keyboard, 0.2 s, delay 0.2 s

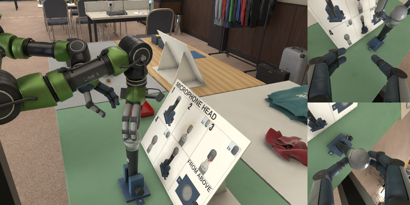R -57 424 608, -8 85 -53, -12 -53 -84, 43, tips 0 -31 145, 12 29 146, -12 30 146. L -155 432 780, 64 71 -29, -41 0 -91, 60, tips 0 39 146, 12 -38 147, -12 -37 147. Base. Camera 632, 0 46 89, 100 -1 0

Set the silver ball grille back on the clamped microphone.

R> a2 r1 s1 q24 z7 thumb 0 -4 0 index 0 3 0 middle 0 3 0
